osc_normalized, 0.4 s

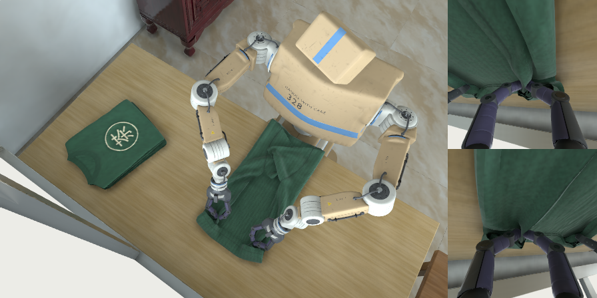R 596 -76 808, 47 32 -82, -34 93 16, 0, tips 0 -9 144, 0 8 144. L 596 87 808, 47 -32 -82, 34 93 -16, 0, tips 0 11 144, 0 -6 143. Base. Camera 818 90 2117, -33 -22 -92, -57 82 1

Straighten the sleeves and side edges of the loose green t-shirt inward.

[0.001, 0.101, 0.003, 0.127, -0.007, -0.004, 1.00, 0.000, 0.000, 0.000, 0.000, 0.000, 0.000, 0.000, -0.110, -0.003, -0.124, 0.000, 0.002, 1.00, 0.000, 0.000, 0.000, 0.000, 0.000, 0.000, 0.000, 0.000, 0.000]
